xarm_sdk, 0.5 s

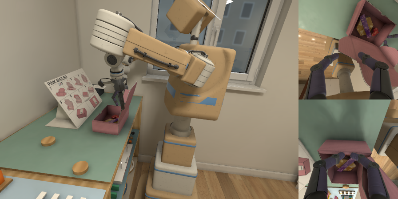R 419 -97 98, 1 24 -97, -100 -2 -1, 14, tips 0 -17 144, 0 13 144. L 326 152 224, -5 -26 -96, 45 -87 21, 50, tips 0 34 146, 0 -33 146. Base. Camera 114 813 530, 11 -92 -37, -99 -15 8
right.set_servo_cartesian([418.8, -97.4, 97.5, -179.1, 13.9, -88.9])
right.set_gripper_position(92)
right.move_thumb(0.0, -17.0, 143.6)
right.move_index(0.0, 13.2, 143.9)
left.set_servo_cartesian([326.4, 152.1, 223.6, 167.6, 9.0, 25.3])
left.set_gripper_position(337)
left.move_thumb(0.0, 34.0, 146.5)
left.move_index(0.0, -32.7, 146.3)
base.move(0.0, 0.0, 0.0)

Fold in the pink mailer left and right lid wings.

right.set_servo_cartesian([416.3, -96.8, 90.6, -179.9, 13.8, -88.8])
right.set_gripper_position(177)
right.move_thumb(0.0, -21.4, 146.0)
right.move_index(0.0, 21.1, 145.9)
left.set_servo_cartesian([335.6, 134.3, 192.3, 166.3, 6.6, 13.3])
left.set_gripper_position(339)
left.move_thumb(0.0, 33.8, 146.4)
left.move_index(0.0, -33.0, 146.4)
base.move(0.0, 0.1, 0.0)
